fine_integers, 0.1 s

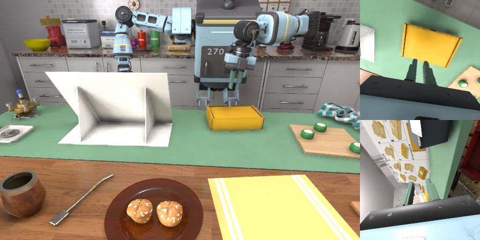R 353 -518 100, 93 32 -20, -19 -5 -98, 30. L 546 -8 179, 2 -11 -99, -11 99 -11, 16. Base. Camera 1402 -170 442, -89 -6 -44, -7 100 0
35255,-51836,9988,-15042,10856,-8741,3018,54558,-750,17867,-1745,31183,-1716,1619,0,0,0

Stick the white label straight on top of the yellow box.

32710,-57906,8950,-14005,12190,-9881,3018,54581,-748,17817,-1748,31189,-1706,1619,-2,6,0
